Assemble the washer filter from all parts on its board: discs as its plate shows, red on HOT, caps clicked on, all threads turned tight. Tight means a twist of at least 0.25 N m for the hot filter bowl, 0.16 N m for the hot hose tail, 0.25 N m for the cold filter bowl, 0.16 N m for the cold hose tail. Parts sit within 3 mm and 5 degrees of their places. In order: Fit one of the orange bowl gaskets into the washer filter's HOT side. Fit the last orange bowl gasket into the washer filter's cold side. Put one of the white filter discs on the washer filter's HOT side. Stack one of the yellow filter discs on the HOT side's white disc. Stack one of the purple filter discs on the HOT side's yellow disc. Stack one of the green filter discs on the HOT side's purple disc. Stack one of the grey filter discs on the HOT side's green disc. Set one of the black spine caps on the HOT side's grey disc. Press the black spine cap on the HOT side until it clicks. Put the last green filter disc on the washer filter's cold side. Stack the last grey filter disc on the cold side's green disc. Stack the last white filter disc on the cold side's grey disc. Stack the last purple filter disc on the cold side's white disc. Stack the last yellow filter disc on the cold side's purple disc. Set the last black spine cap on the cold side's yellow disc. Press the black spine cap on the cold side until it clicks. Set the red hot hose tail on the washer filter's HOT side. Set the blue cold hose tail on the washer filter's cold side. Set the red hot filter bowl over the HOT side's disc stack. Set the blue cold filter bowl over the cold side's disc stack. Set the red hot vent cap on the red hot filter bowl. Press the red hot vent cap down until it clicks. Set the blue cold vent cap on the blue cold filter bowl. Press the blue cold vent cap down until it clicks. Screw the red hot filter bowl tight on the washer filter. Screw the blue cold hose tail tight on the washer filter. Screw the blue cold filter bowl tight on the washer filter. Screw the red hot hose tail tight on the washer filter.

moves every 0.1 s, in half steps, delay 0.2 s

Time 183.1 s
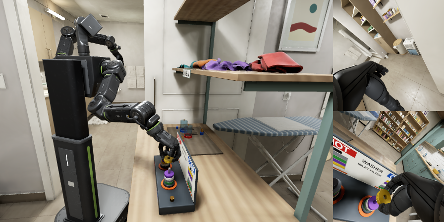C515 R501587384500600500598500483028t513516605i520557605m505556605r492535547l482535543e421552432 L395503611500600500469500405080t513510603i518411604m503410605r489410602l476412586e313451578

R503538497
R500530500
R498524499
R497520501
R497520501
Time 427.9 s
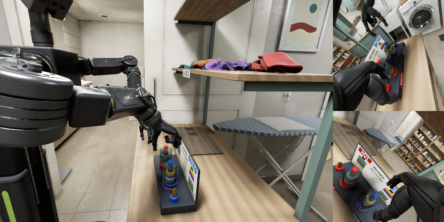C515 R494571379501600500594499533066t512500604i520578606m506579605r492534554l482533549e445515298 L471587432501600500425500566036t513485604i520437605m505437605r492466554l482467548e436498508

R448494472500492500500r500499501 L514444515499534502500l500500501e482438498
R466500482500494500500 L523484506498528499500l500500501e499476491
R482504492 L521514501e508514496
L511524499l501500501e507528505
R496500501 L502518501500504500500e504524506
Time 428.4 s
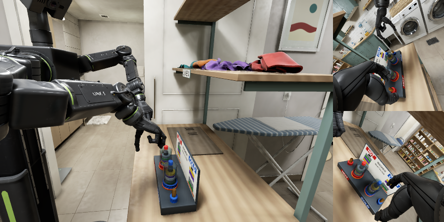C515 R483569372501600500593499537066t513500604i520578606m506579605r492534555l482532550e436513292 L471573435500600500440500580036t513485604i520436605m505437605r492466555l482467549e431488510

hold
hold
hold
hold
hold
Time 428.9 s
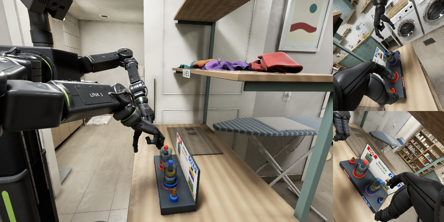C515 R482569372500600500593500537066t513500604i520578606m506579605r492533555l482532550e436513291 L472576435500600500442500581036t513485604i520436605m505437605r492466555l482467550e432492511

hold
hold
L497498501
hold
hold
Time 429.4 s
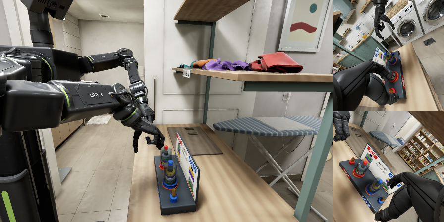C515 R482569372500600500593500537066t513500604i520578606m506579605r492533555l482532550e436513291 L472576435500600500442500581036t513485604i520436605m505437605r492466555l482467550e432492511

hold
hold
hold
hold
hold
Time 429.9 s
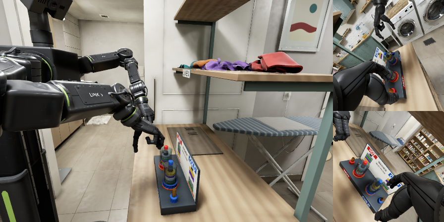C515 R482569372500600500593500537066t513500604i520578606m506579605r492533555l482532550e436513291 L472576435500600500442500581036t513485604i520436605m505437605r492466555l482467550e432491511

done
